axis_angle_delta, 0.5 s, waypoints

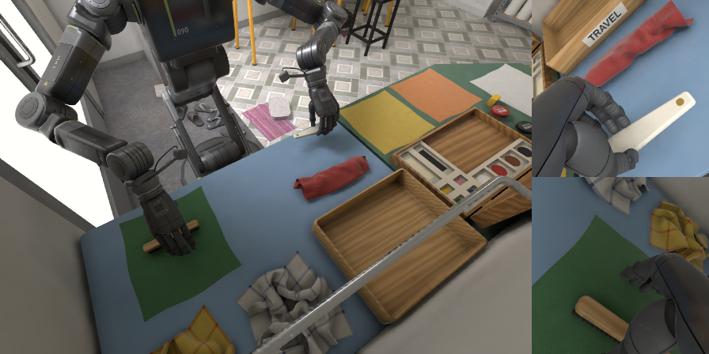R 573 -303 37, 0 0 -100, 100 4 0, 96, tips 15 -11 123, 21 105 124, 4 105 125, -13 103 122, -27 102 103. L 478 214 57, 0 0 -100, -100 8 0, 25, tips 15 -26 124, 21 -65 125, 4 -66 125, -13 -63 121, -28 -62 109. Base. Camera 926 -244 663, -50 28 -82, 52 85 -2

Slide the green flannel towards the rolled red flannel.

right position: 0.7 3.6 -0.1; rotation: -0.09 -0.17 -0.98 1.4; thumb: 0.0 -0.1 0.0; index: 0.0 0.0 0.0; middle: 0.0 0.1 0.0; ring: 0.0 0.4 0.0; little: -0.1 0.2 -0.1
left position: 0.0 0.0 0.0; gripper: 1.0; thumb: 0.0 -1.5 -0.4; index: 0.0 0.8 -0.3; middle: 0.0 0.6 -0.2; ring: 0.0 0.0 0.0; little: 0.0 0.0 0.0
